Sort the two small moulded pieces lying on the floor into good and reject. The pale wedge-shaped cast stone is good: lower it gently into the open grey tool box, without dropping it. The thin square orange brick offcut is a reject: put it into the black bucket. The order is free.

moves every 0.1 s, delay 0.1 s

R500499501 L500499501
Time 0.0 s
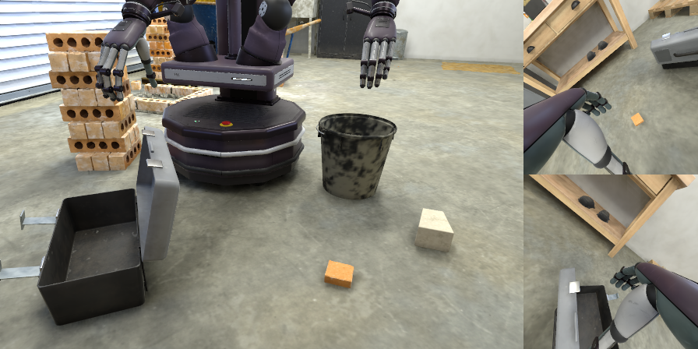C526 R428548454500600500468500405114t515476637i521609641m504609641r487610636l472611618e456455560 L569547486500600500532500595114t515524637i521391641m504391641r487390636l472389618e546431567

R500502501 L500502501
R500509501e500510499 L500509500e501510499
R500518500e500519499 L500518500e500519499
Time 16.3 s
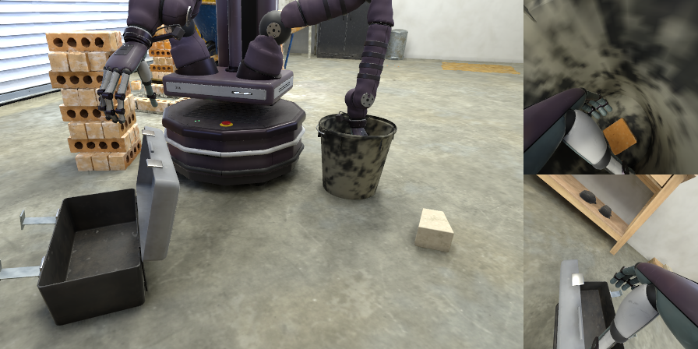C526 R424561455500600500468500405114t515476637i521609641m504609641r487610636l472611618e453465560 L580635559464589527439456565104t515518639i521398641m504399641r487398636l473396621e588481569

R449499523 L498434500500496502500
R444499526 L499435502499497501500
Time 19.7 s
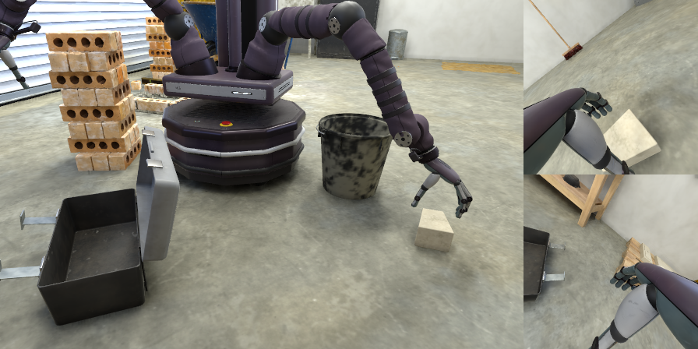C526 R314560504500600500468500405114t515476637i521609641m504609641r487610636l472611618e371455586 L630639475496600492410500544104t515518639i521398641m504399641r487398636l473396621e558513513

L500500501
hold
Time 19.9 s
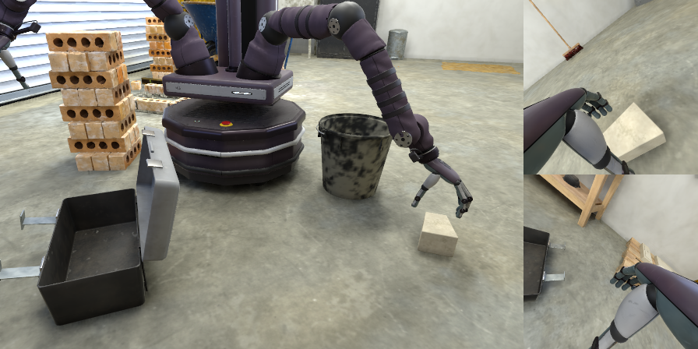C526 R314560504500600500468500405114t515476637i521609641m504609641r487610636l472611618e371455586 L631639475496600492410500544104t515518639i521398641m504399641r487398636l473396621e558513513

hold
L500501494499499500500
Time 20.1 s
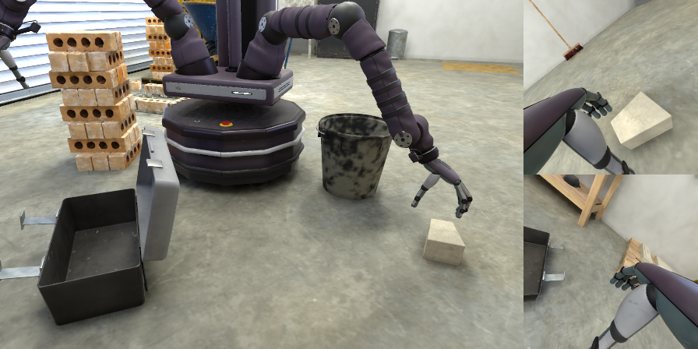C526 R314560504500600500468500405114t515476637i521609641m504609641r487610636l472611618e371455586 L631640475497600493410500544104t515518639i521398641m504399641r487398636l473396621e558514513

L501504486498499501500
L500507478497500501500
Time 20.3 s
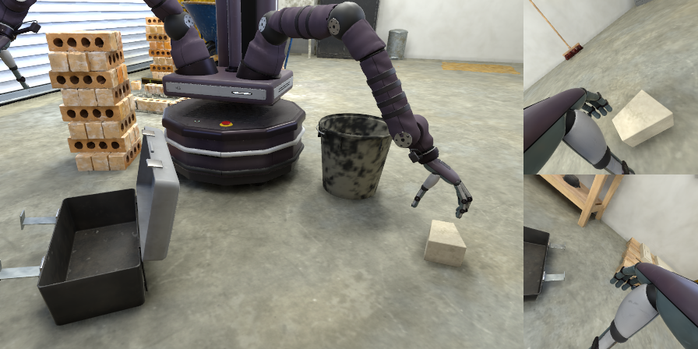C526 R314560504500600500468500405114t515476637i521609641m504609641r487610636l472611618e371455586 L631640474497600492410500544104t515518639i521398641m504399641r487398636l473396621e557515512

L501509475497500502500
L501512474496500502500
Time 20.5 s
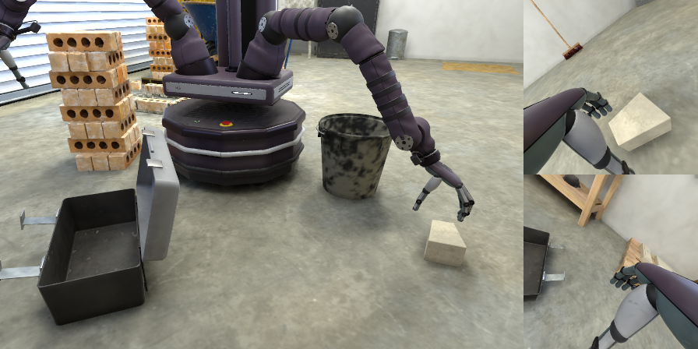C526 R314560504500600500468500405114t515476637i521609641m504609641r487610636l472611618e371455586 L631641470496599490410500544104t515518639i521398641m504399641r487398636l473396621e557519512

L501515475
L501519480497500501500
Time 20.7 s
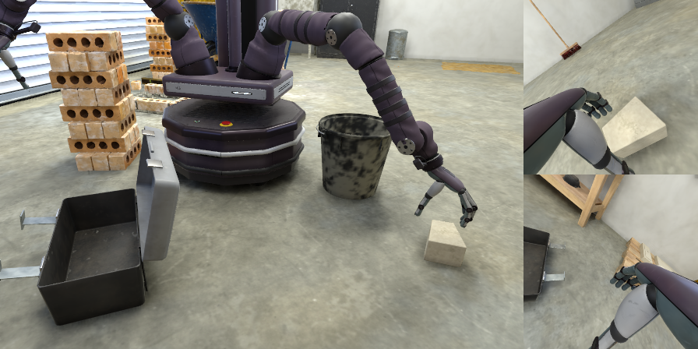C526 R314560504500600500468500405114t515476637i521609641m504609641r487610636l472611618e371455586 L631644465494599488410500544104t515518639i521398641m504399641r487398636l473396621e556524512

L500523485
L500522491498499500500
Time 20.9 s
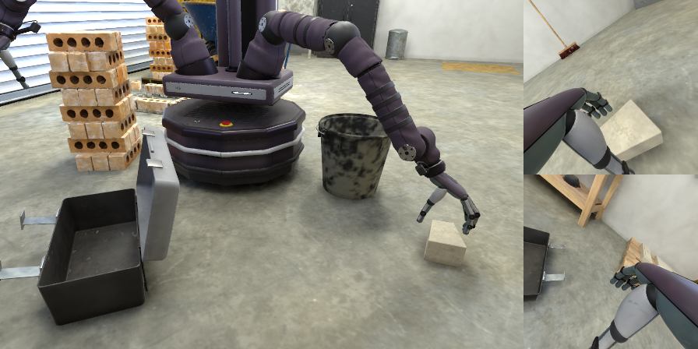C526 R314560504500600500468500405114t515476637i521609641m504609641r487610636l472611618e371455586 L631647461493599487410500544104t515518639i521398641m504399641r487398636l473396621e555530512

L500518496
L500510499
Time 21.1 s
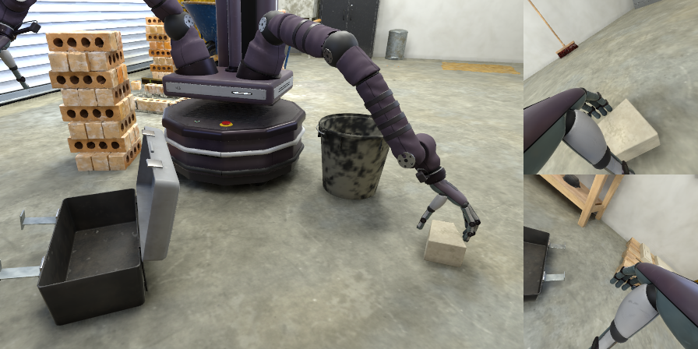C526 R314560504500600500468500405114t515476637i521609641m504609641r487610636l472611618e371455586 L631652460493599486410500543104t515518639i521398641m504399641r487398636l473396621e555535512

L500504500
hold
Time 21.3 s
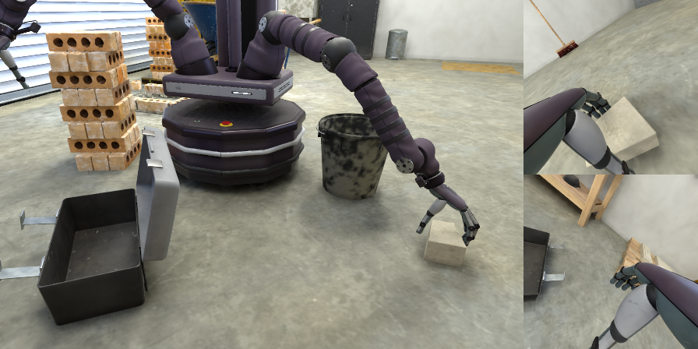C526 R314560504500600500468500405114t515476637i521609641m504609641r487610636l472611618e371455586 L631654460493599486410500543104t515518639i521398641m504399641r487398636l473396621e555537512

hold
hold
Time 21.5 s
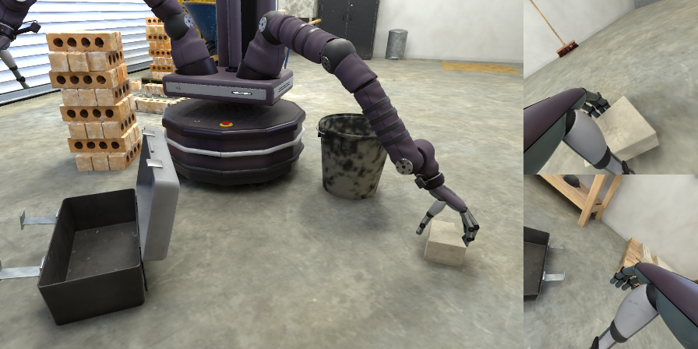C526 R314560504500600500468500405114t515476637i521609641m504609641r487610636l472611618e371455586 L631654459494599486410500543104t515518639i521398641m504399641r487398636l473396621e554537512

hold
hold
L501498500
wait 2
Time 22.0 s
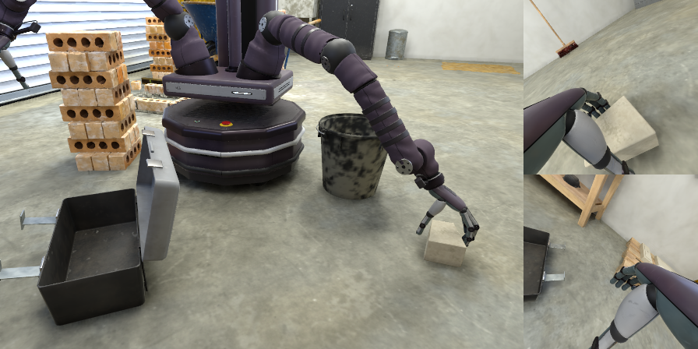C526 R314560504500600500468500405114t515476637i521609641m504609641r487610636l472611618e371455586 L631653459494599486410500543104t515518639i521398641m504399641r487398636l473396621e555537512

hold
L500498497
L500498495
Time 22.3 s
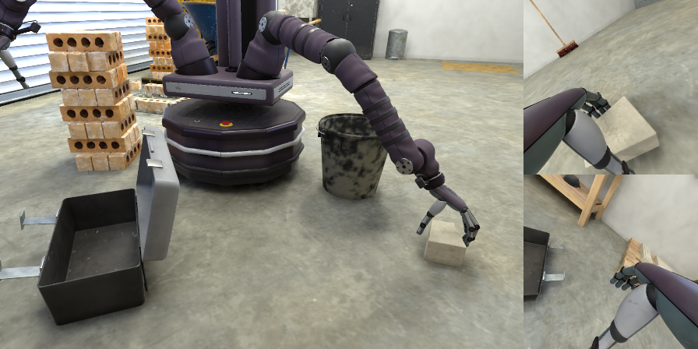C526 R314560504500600500468500405114t515476637i521609641m504609641r487610636l472611618e371455586 L631653459494599486410500543104t515518639i521398641m504399641r487398636l473396621e555537512

L499499495
hold
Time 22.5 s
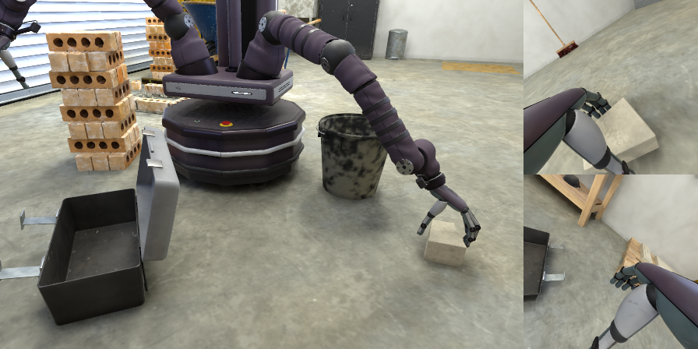C526 R314560504500600500468500405114t515476637i521609641m504609641r487610636l472611618e371455586 L631653458494599486410500543104t515518639i521398641m504399641r487398636l473396621e554538512

hold
hold
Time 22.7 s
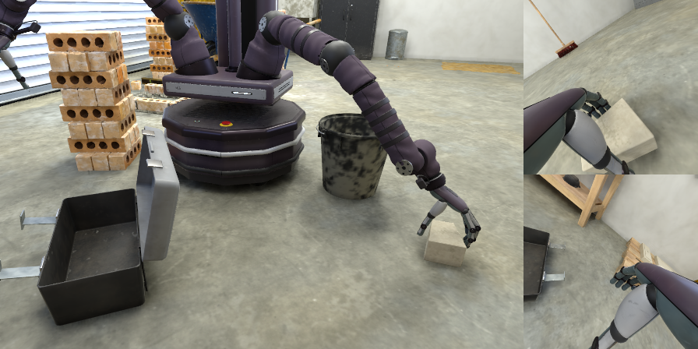C526 R314560504500600500468500405114t515476637i521609641m504609641r487610636l472611618e371455586 L631653458494599486410500543104t515518639i521398641m504399641r487398636l473396621e554538512

Lt500494500i500506500m500506500r500506500l500505500
Lt500487500i500512500m500512500r500512500l500511500
Lt500488500i500512500m500512500r500512500l500510499
